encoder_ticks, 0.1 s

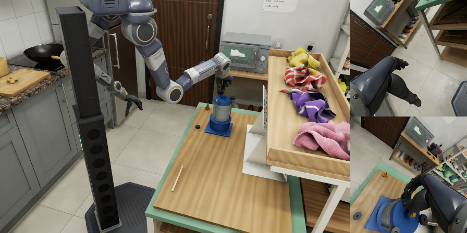R joints -4 28 -4 72 21 -69 -33, 573 -82 1029, 0 0 -100, 78 63 0, 19, tips 15 30 124, 24 64 125, 6 64 126, -9 40 62, -21 39 56. L joints 2 -39 12 80 35 -5 -26, 191 289 797, 0 0 -100, -96 -29 0, 96, tips 15 12 123, 21 -106 124, 4 -106 125, -13 -107 122, -28 -104 102. Torso joints 815. Base. Camera -230 -1092 1655, 39 75 -53, 89 -45 2
2006,2370,2003,2872,2291,1263,1673,19,15,30,124,24,64,125,6,64,126,-9,40,62,-21,39,56,2067,1600,2189,2954,2449,1992,1756,96,15,12,123,21,-106,124,4,-106,125,-13,-107,122,-28,-104,102,815,0,0,2048

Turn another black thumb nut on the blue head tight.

1854,2330,2115,2929,2034,1306,2024,5,18,46,119,22,55,122,6,55,122,-9,40,59,-21,39,54,2066,1601,2190,2952,2449,1992,1756,96,15,12,123,21,-106,124,4,-106,125,-13,-107,122,-28,-104,102,816,0,0,2048
